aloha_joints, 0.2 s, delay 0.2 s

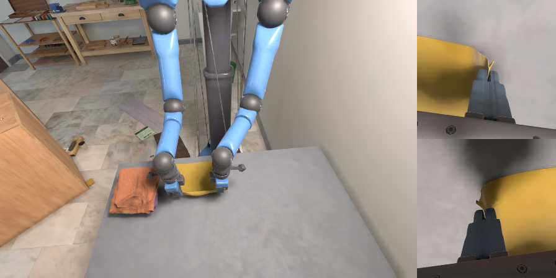R joints -2 16 81 5 -95 -93, 541 -185 852, 3 8 -100, -100 -8 -4, 3. L joints -25 20 74 2 -92 -60, 525 0 854, 4 -5 -100, 100 8 4, 2. Torso joints 749. Base. Camera 945 10 1643, -67 -7 -73, -3 100 -6
[-0.439, 0.357, 1.300, 0.028, -1.599, -1.050, 0.02, -0.027, 0.276, 1.412, 0.082, -1.654, -1.618, 0.03, 0.749, 0.000, 0.000, 0.000]

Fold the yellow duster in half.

[-0.498, 0.232, 1.545, -0.027, -1.639, -0.999, 0.00, -0.024, 0.140, 1.662, 0.082, -1.679, -1.619, 0.05, 0.749, 0.000, 0.000, 0.000]
